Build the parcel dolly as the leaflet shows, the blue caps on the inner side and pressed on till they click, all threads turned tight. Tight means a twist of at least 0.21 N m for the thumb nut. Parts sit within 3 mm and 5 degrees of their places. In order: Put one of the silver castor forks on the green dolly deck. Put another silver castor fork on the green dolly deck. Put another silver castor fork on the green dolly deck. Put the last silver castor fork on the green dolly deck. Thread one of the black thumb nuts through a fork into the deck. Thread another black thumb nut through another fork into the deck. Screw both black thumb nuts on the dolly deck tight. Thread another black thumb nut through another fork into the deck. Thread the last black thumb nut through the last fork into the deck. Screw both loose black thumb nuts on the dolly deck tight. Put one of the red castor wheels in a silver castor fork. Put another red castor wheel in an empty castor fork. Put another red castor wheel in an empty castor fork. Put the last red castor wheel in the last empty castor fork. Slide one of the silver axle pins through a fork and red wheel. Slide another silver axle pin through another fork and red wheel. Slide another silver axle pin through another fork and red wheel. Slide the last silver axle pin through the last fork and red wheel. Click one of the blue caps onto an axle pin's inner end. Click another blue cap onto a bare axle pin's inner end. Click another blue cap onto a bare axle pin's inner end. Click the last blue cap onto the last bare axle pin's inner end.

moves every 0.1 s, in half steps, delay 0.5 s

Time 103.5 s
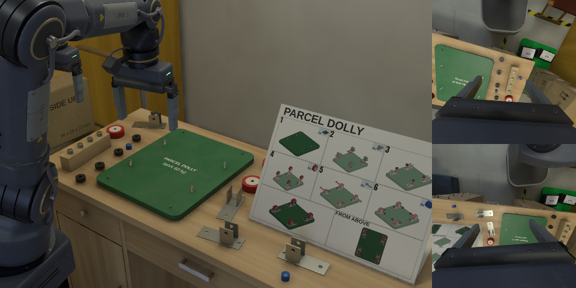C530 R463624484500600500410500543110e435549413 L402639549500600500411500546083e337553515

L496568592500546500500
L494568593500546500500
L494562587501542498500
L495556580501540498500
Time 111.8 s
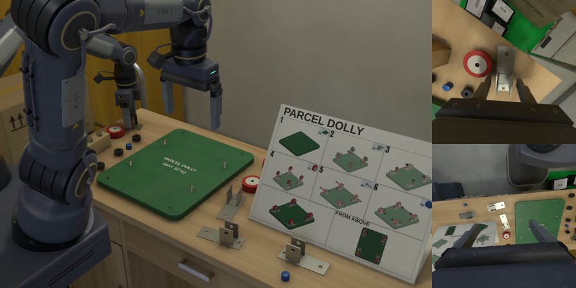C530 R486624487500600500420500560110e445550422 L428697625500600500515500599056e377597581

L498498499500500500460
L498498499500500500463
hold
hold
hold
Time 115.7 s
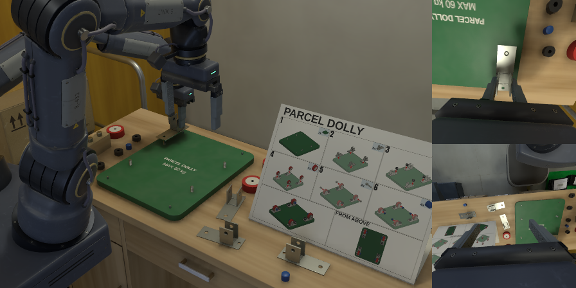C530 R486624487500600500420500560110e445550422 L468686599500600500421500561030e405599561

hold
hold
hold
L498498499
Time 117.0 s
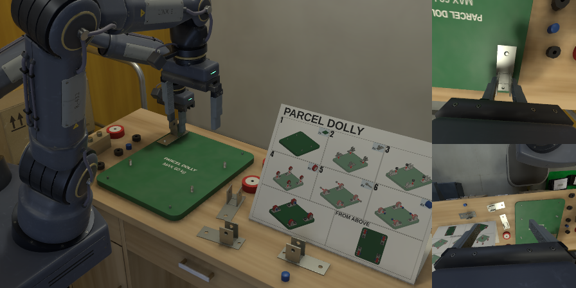C530 R486624487500600500420500560110e445550422 L468691599500600500420501560030e406602562

hold
L498500499499500502500
L498500499499500502516
hold
hold
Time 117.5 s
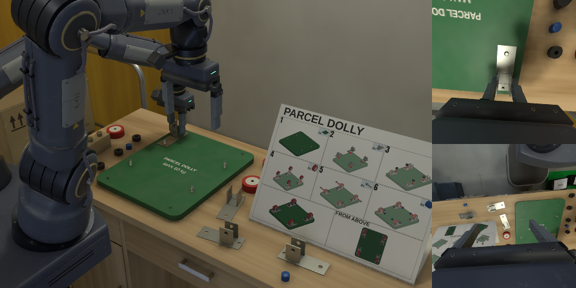C530 R486624487500600500420500560110e445550422 L468691599500600500420500560030e406602562

hold
hold
hold
hold
hold
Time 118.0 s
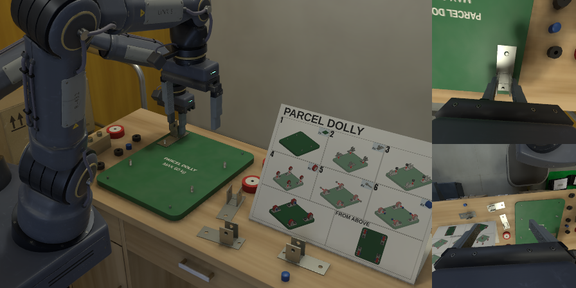C530 R486624487500600500420500560110e445550422 L468691599500600500420500560030e406603562

R505504504500496500460 L496494499
R515514507500492500460 L496488499
R532534511500480500460 L498476499
R550552512500466500460 L498468499
R564572510500448500469 L498462499
R572584504501436498500 L497464500
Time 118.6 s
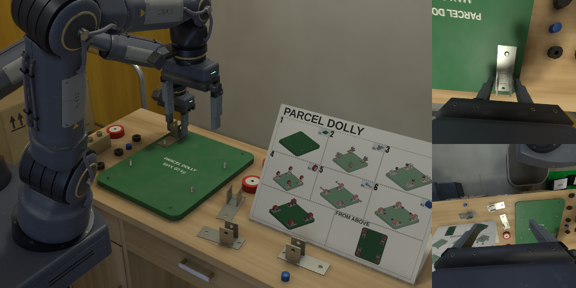C530 R486625487500600500419500559110e445549423 L468691599500600499420500560046e406603562

R573590495501432498500 L497472500
R572588486501432498500 L497482500
R573586479501432498500 L498492499
R574584472501430498500
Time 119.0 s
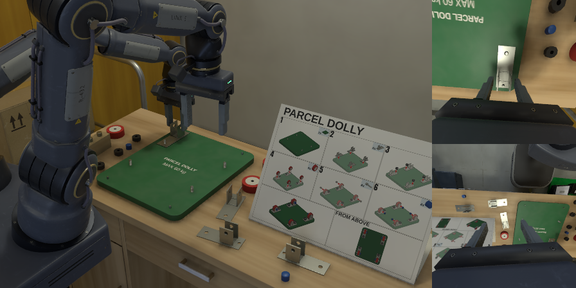C530 R496635489499600500408499539070e450548434 L468686599500600500420500560046e405600561

R576584463501428498500
R578582457501428498500
R577578449501428498500
R574576439501426498500
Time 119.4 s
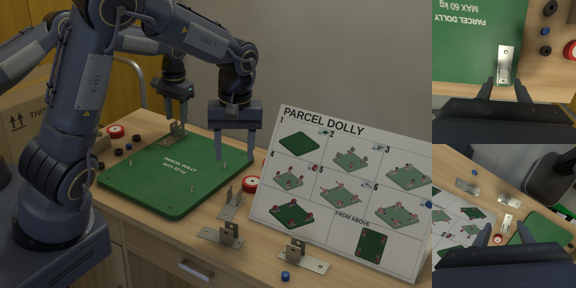C530 R512653487499600500400499491056e460550449 L468682599500600499420500560046e405598561

R563568440501436498500
R551560446501448498500
R534544458500464497500
R518526474500480497500
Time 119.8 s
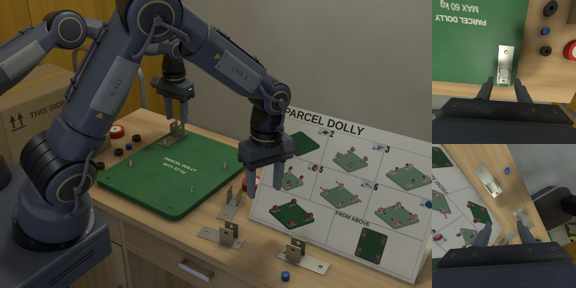C530 R528671479499600500418499443056e476559455 L468682599500600499420500560046e405598561

R506510489501492498500
hold
hold
R497496500
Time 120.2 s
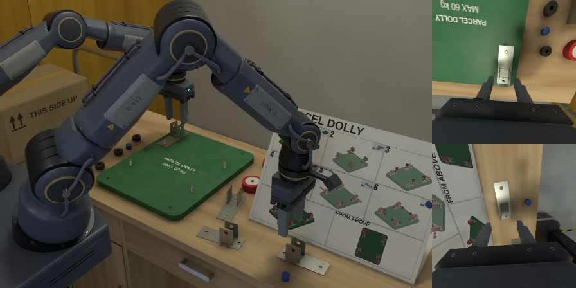C530 R539684468499600500445499416056e487569452 L468682599500600499420500560046e405598561

hold
hold
R497496500
R496496499
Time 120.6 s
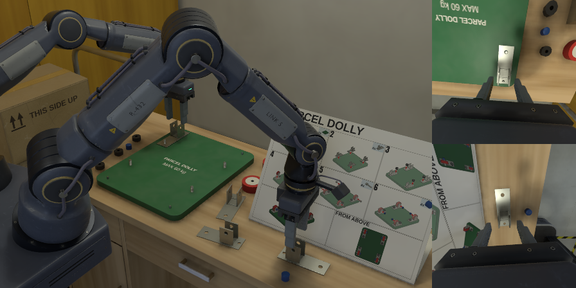C530 R540686466500600500448500415056e488570451 L468682599500600499420500560046e405598561

R496496499
hold
hold
hold
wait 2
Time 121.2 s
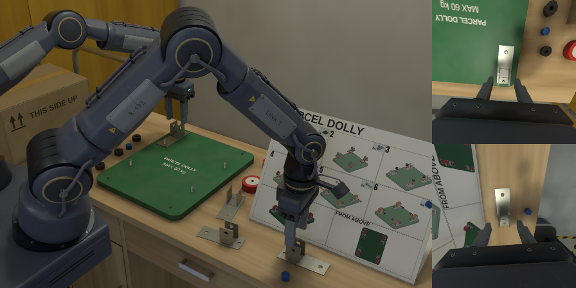C530 R540685466500600500448500415056e488570451 L468682599500600499420500560046e405598561

R497500500
R497506500
R497514500
R498522499
R498528499500502500500
R498532499
R498530499
R497524497498502499500
R498518499
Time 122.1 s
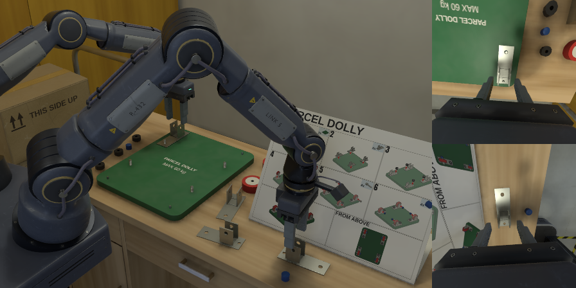C530 R540688466500600500448500415056e489572451 L468682599500600499420500560046e405598561

R497510500
hold
hold
R498498499501500498460
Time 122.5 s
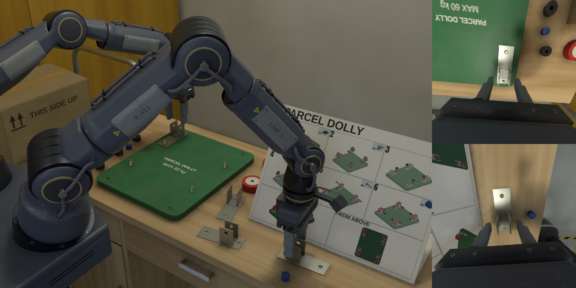C530 R540694466499600500447500415056e492575452 L468682599500600499420500560046e405598561

R498498499501500498460
R498498499500500500460
hold
R497498500500500500460
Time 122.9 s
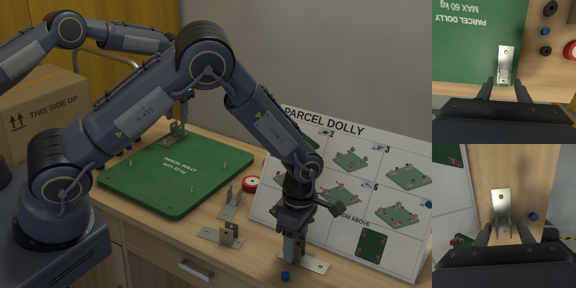C530 R540696466500600499447499415056e493576453 L468682599500600499420500560046e405598561

R497498500500500500462
hold
hold
hold
